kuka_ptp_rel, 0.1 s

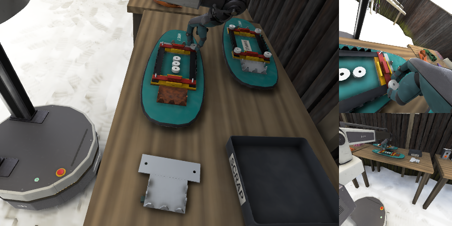R joints -1 85 322 30 -108 -125, 766 92 922, 0 0 -100, -63 77 0, 23, tips 16 27 122, 24 65 122, 7 67 123, -8 28 65, -17 31 57. Torso joints 693. Base. Camera 684 -661 1338, 3 68 -73, 99 7 10

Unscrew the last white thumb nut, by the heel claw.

PTP_REL {A1 0.74, A2 -0.07, A3 -12.6, A4 2.09, A5 4.00, A6 6.33}
GRIP(27.7)
SET_thumb({thumb_x 0.0, thumb_y -2.5, thumb_z -0.1})
SET_index({index_x 0.0, index_y 2.9, index_z 0.8})
SET_middle({middle_x 0.0, middle_y 2.1, middle_z 0.0})
